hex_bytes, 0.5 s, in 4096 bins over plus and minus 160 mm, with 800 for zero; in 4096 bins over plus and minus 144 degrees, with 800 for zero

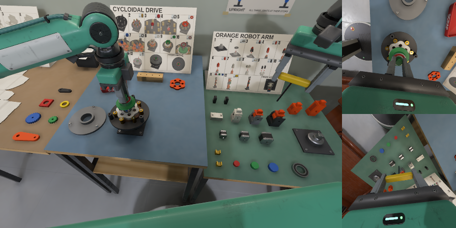R 324 254 324, -1 100 1, -83 -1 56, 71. L -151 336 353, 0 100 0, 11 0 99, 19. Base. Camera 492, 0 77 64, 100 0 0

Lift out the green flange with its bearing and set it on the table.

8048037FE80080080071C7698F57FF800800800FF9800800800
